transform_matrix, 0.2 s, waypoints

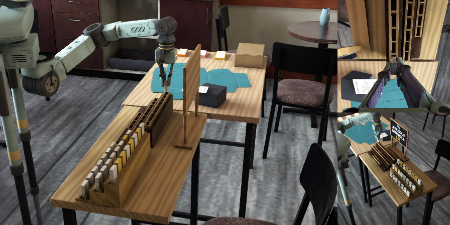R 747 41 151, 0 0 -100, -91 41 0, 12. Base. Camera 438 -1716 852, 16 89 -43, 98 -18 0
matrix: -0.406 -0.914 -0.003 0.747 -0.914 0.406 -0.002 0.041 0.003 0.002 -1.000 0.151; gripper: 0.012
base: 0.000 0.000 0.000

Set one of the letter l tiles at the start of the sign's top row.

matrix: -0.405 -0.914 -0.002 0.746 -0.914 0.405 -0.001 0.040 0.002 0.001 -1.000 0.147; gripper: 0.009
